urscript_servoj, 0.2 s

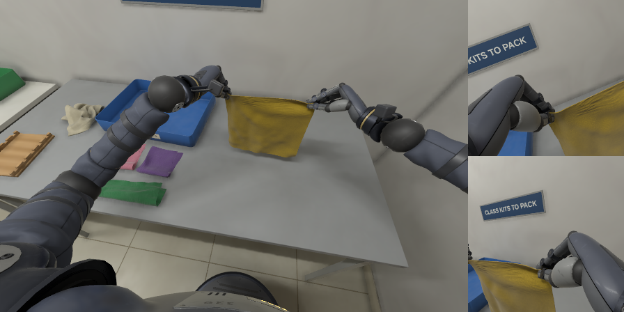R joints 67 60 -77 106 22 -4 102, 612 -129 307, 27 82 -50, 88 0 48, 0, tips 13 40 125, 22 48 125, 4 51 126, -13 47 122, -28 49 109. L joints 42 36 -34 118 26 -64 53, 611 122 310, 45 -37 -81, -88 0 -48, 0, tips 14 -40 125, 21 -49 125, 3 -48 126, -13 -47 122, -28 -49 110. Torso joints 789. Base. Head 10 52. Camera 124 13 643, 60 11 -79, 17 -98 0
servoj([1.1652, 1.0462, -1.3461, 1.8414, 0.3877, -0.0757, 1.7716]) # right
rq_move(255) # right
set_thumb([0.013, 0.040, 0.125]) # right
set_index([0.022, 0.048, 0.125]) # right
set_middle([0.004, 0.051, 0.126]) # right
set_ring([-0.013, 0.047, 0.122]) # right
set_little([-0.028, 0.049, 0.109]) # right
servoj([0.7383, 0.6305, -0.5920, 2.0532, 0.4467, -1.1224, 0.9231]) # left
rq_move(255) # left
set_thumb([0.014, -0.040, 0.125]) # left
set_index([0.021, -0.049, 0.125]) # left
set_middle([0.003, -0.048, 0.126]) # left
set_ring([-0.013, -0.047, 0.122]) # left
set_little([-0.028, -0.049, 0.110]) # left
set_torso([0.789])
set_base([0.000, 0.000, 0.0000])
set_head([0.1753, 0.9092])

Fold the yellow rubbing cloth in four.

servoj([0.9970, 1.0417, -1.2129, 1.8615, 0.3173, -0.0751, 1.7427]) # right
set_thumb([0.017, 0.062, 0.117]) # right
set_index([0.020, 0.040, 0.121]) # right
set_middle([0.004, 0.044, 0.123]) # right
servoj([0.6539, 0.6456, -0.5916, 2.0935, 0.3787, -1.0763, 0.9422]) # left
set_thumb([0.017, -0.061, 0.117]) # left
set_index([0.020, -0.039, 0.121]) # left
set_middle([0.004, -0.041, 0.123]) # left
set_little([-0.028, -0.050, 0.110]) # left
set_base([0.000, 0.000, -0.0002])
set_head([0.1768, 0.9088])
